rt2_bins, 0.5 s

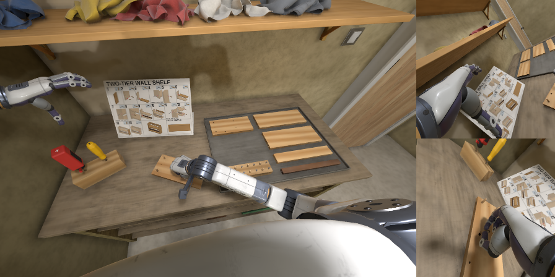R 428 34 34, 12 5 -99, 69 72 12, 0, tips 18 36 106, 19 54 108, 6 45 65, -10 42 58, -22 41 53. L 601 304 347, 25 -47 -84, -40 74 -54, 96, tips 15 31 112, 21 -124 112, 4 -124 113, -13 -125 109, -29 -121 88. Base. Head -14 52. Camera 124 -18 663, 60 -15 -79, -24 -97 0

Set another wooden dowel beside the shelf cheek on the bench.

0 128 129 122 130 119 128 255 128 128 128 128 129 129 128 128 129 128 128 129 128 128 129 128 128 128 128 128 128 0 128 128 128 128 128 128 128 128 128 128 128 128 128 128 128 128 128 128 128 128
